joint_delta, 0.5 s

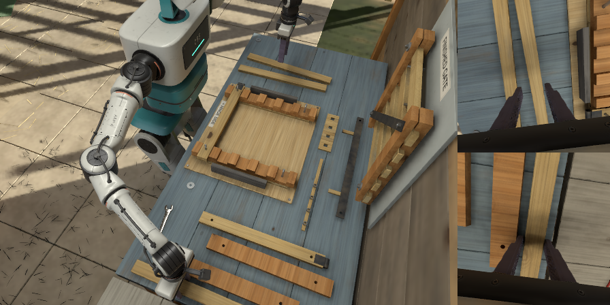R joints 77 81 -89 58 95 -78 -23, 380 -680 15, 0 0 -100, -1 -100 0, 45. L joints 87 72 -79 117 93 -97 45, 391 330 128, 0 -1 -100, 0 -100 1, 48. Torso joints 363. Base. Camera 594 -849 1023, -21 55 -81, 93 36 0

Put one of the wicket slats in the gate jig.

R499500502500499500500483 B500500500
